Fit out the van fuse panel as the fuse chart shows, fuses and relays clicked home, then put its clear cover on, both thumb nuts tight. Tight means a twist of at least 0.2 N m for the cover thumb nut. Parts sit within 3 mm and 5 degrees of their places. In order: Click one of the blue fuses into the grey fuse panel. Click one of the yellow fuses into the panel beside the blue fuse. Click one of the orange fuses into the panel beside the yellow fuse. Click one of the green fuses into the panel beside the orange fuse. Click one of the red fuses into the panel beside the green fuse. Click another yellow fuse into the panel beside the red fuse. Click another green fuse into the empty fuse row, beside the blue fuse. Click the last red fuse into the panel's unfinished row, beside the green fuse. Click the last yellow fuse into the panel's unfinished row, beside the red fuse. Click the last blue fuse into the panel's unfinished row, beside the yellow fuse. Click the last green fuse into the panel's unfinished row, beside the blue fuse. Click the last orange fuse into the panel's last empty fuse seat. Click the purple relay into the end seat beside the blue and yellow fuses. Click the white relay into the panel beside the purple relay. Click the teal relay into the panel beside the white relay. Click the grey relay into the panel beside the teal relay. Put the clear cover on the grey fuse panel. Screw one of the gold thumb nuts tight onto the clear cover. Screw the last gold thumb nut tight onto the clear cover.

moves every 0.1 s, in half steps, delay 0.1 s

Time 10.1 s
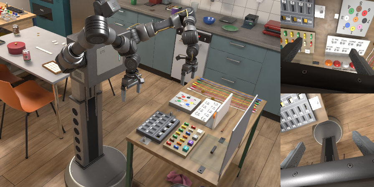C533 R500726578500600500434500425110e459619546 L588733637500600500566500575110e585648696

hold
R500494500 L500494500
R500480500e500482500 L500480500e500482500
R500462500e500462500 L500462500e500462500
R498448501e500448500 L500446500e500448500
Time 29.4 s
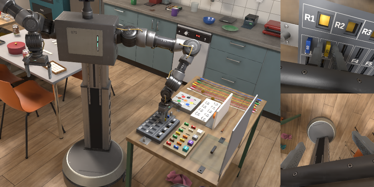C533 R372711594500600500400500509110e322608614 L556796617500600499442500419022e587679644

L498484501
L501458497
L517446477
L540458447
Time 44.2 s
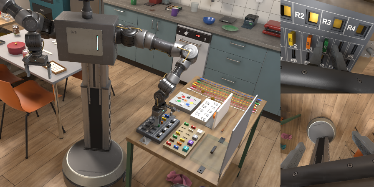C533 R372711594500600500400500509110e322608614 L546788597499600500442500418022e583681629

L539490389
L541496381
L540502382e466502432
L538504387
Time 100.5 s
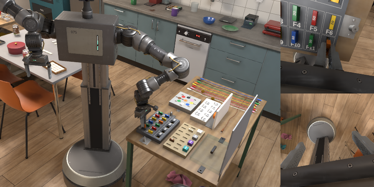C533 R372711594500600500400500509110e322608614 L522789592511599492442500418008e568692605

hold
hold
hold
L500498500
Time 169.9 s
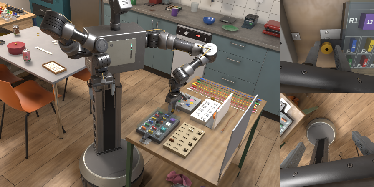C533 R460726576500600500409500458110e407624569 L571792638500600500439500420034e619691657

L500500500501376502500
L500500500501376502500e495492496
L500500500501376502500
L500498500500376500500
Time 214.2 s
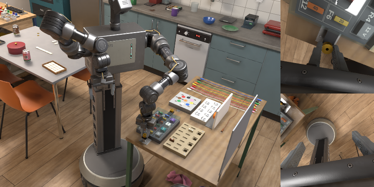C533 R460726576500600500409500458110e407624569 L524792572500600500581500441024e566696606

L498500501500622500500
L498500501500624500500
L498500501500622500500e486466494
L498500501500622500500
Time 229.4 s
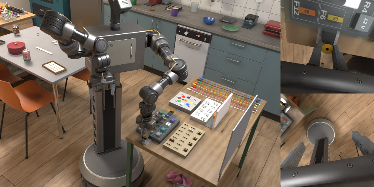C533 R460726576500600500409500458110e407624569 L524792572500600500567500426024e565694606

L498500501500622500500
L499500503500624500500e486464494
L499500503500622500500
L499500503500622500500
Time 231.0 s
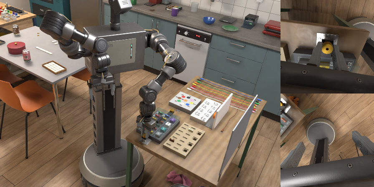C533 R460726576500600500409500458110e407624569 L524792572500600500440500580024e559683603

L499500503500622500500e502498499
L499500503500622500500e504502500
L499500503500622500500e504500500
L499500503500622500500
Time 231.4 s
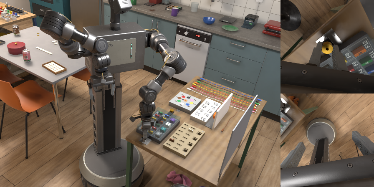C533 R460727576500600500409500458110e407624569 L524792572500600500507500600024e559683603

L499500503500622500500
L499500503500600500500
L499500503500554500500
hold
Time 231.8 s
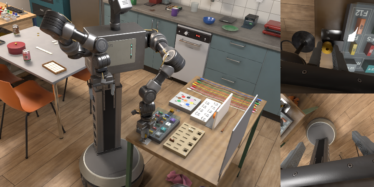C533 R460726576500600500409500458110e407624569 L524792572500600500577500563024e556679603

hold
hold
L499500503500500500510
hold
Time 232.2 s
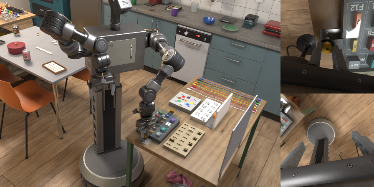C533 R460726576500600500409500458110e407624569 L524792572500600500580500560028e556679603

hold
hold
L502500499500492500500
L501500497500454500500
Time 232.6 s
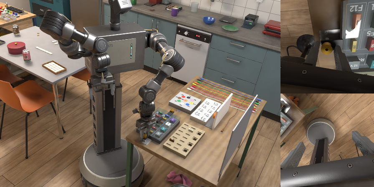C533 R460726576500600500409500458110e407624569 L523792572500600500579500561034e556679603

L500500500500412500500
L500500500500386500500
L500498500500378500500
L500500500500378500500
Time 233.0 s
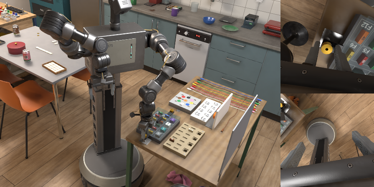C533 R460726576500600500409500458110e407624569 L523792572500600501525499597034e560684604

L500500500500378500500
L500500500500378500500
L500500500500378500500
L500500500500376500500
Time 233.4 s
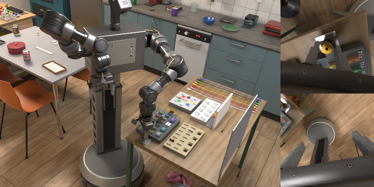C533 R460726576500600500409500458110e407624569 L523792572500600501447499585034e564691605

L500500500500378500500
L501500502500378500500
L500500500500380500500
L500500500500378500500
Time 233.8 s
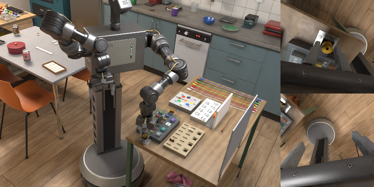C533 R460726576500600500409500458110e407624569 L523792572499600500402499520034e567698606

L500500500502378499500e497508499
L501500502502378499500e496496497
L500500500500380500500e495490496
L500500500499378498500
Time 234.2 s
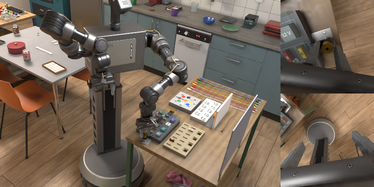C533 R460726576500600500409500458110e407624569 L523792572499600500418500443034e567698607

L500498500500378500500e500502500
L501500502500378500500e500502500
L502498499500378500500e500496500
L500500500502376499500e494496497
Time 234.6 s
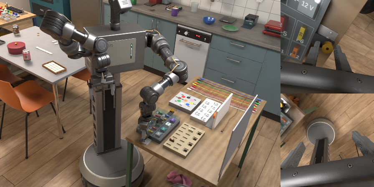C533 R460726576500600500409500458110e407624569 L524792572500600500485500401034e567699607

L498500501500378500500e497500499
L498500501500378500500e496498497
L501500502500378500500e504502503
L502500499500378500500e500498500
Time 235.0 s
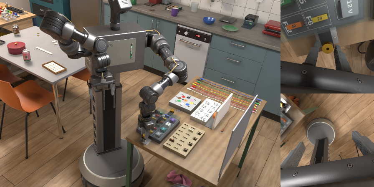C533 R460726576500600500409500458110e407623569 L523792572500600500553500415034e566699607

L500500500500378500500e501504502
L500500500500378500500e500498500
L498500501500384500500e501502502
L500500500500422500500
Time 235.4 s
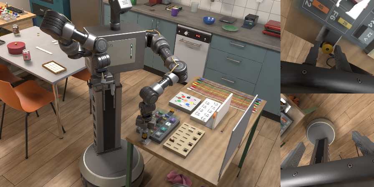C533 R460726576500600500409500458110e407624569 L524792572500600500598500480034e566699607

hold
hold
L501500502500500500466
hold
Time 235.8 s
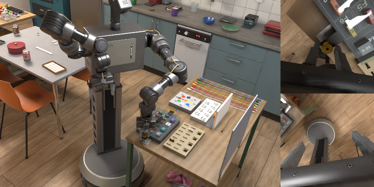C533 R460726576500600500409500458110e407624569 L524792572500600500600500504034e566699607

hold
hold
hold
hold
L500498500500506500500
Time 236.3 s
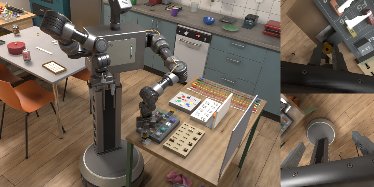C533 R460726576500600500409500458110e407624569 L524792572500600500600500504023e566699607

L500498500500542500500
L500500500500582500500e495476496
L500500500500608500500
L500500500500614500500
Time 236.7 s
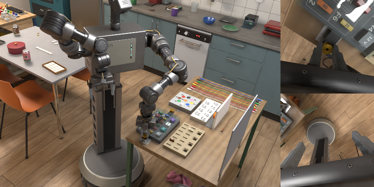C533 R460726576500600500409500458110e407624569 L524792572500600500595500470023e566698606

L500500500500614500500e490468494
L498500501500616500500
L498500501500616500500
L498500501500614500500
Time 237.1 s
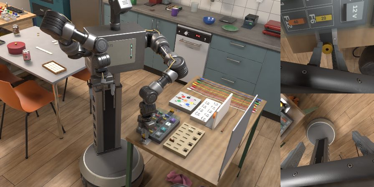C533 R460726576500600500409500458110e407624569 L524792572500600500540500408023e564690605

L498500501500614500500e485470492
L498500501500616500500
L498500501500616500500
L498500501500614500500e491480496
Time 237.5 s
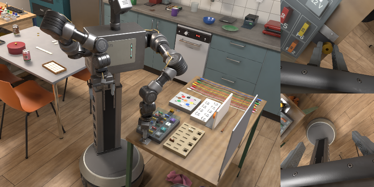C533 R460726576500600500409500458110e407624569 L524792572500600500475500403023e561686604

L497500504500614500500
L497500504500616500500e499492498
L497500504500616500500e497496499
L499500503500616500500e503506501
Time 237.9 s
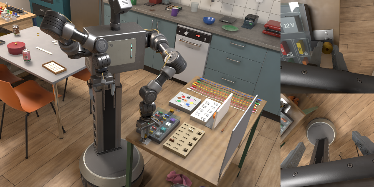C533 R460727576500600500409500458110e407624569 L524793572500600500410500456023e559683603

L499500503500614500500e504502500
L499500503500614500500e500502500
L499500503500614500500e500502500
L499500503500616500500e504504500
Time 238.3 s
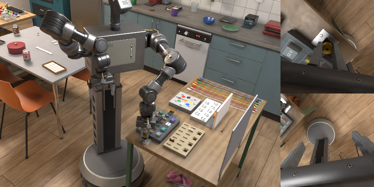C533 R460727576500600500409500458110e407624569 L523793572500600500404500530023e559683603

L499500503500616500500e504504500
L499500503500612500500e504504500
L499500503500588500500
L501500502500564500500
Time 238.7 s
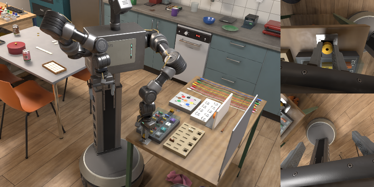C533 R460727576500600500409500458110e407624569 L523793572500600500442500581023e559684603

L501500502500548500500
L501500502500544500500e504500500
L501500502500544500500e505510502
L501500502500544500500
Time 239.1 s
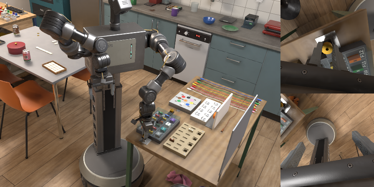C533 R460726576500600500409500458110e407624569 L523793572500600500473500596023e559683603

L501500502500544500500
L501500502500544500500e504500500
L501500502500544500500e510510502
L501500502500544500500
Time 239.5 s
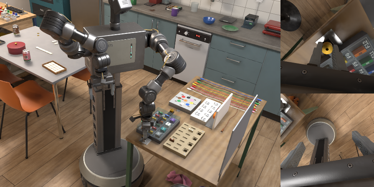C533 R460727576500600500409500458110e407624569 L523793572500600500505500600023e559684603

L501500502500544500500
L501500502500544500500
L500500500500496500500
hold
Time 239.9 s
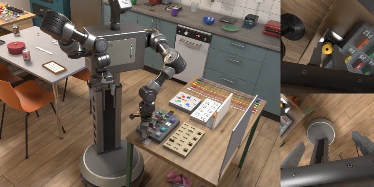C533 R460726576500600500409500458110e407623569 L523793572500600500526500597023e559683603

hold
hold
hold
L500500500500496500519
hold
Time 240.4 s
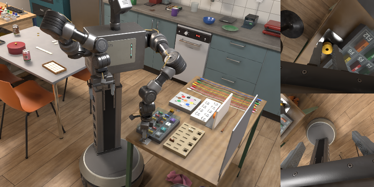C533 R460726576500600500409500458110e407623569 L523793572500600500518500598023e559684603

hold
hold
L500496500
L500472500
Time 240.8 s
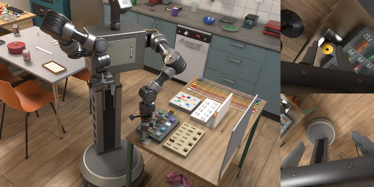C533 R460726576500600500409500458110e407623569 L523793572500600500517500599042e559684603

L498444501500500500528
L488414495
L475398491
L457394482
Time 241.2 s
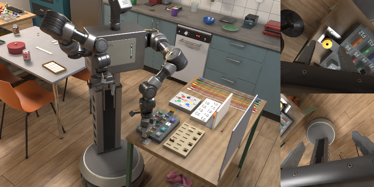C533 R460726576500600500409500458110e407623569 L522781571500600500517500599067e559673604

L445402477
L444420475
L453438479
L474464489
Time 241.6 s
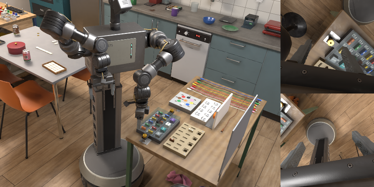C533 R460726576500600500409500458110e407623569 L512763567500600500517500599070e551663604

hold
L500498500
hold
hold
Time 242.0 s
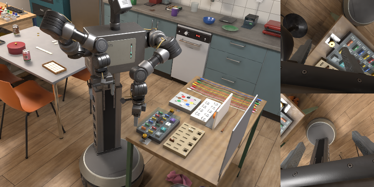C533 R460726576500600500409500458110e407623569 L510760566500600500517500599070e550662604

hold
hold
hold
hold
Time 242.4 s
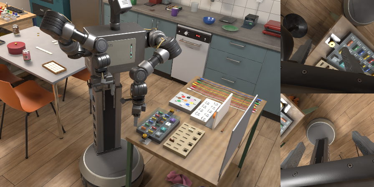C533 R460726576500600500409500458110e407623569 L510760566500600500517500599070e550662604

hold
hold
hold
hold
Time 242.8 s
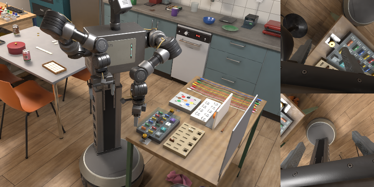C533 R460726576500600500409500458110e407623569 L510760566500600500517500599070e550662604

hold
hold
hold
hold
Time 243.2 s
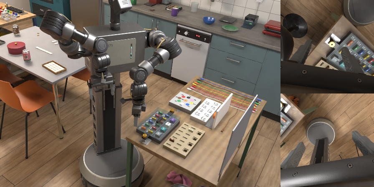C533 R460726576500600500409500458110e407623569 L510760566500600500517500599070e550662604

done
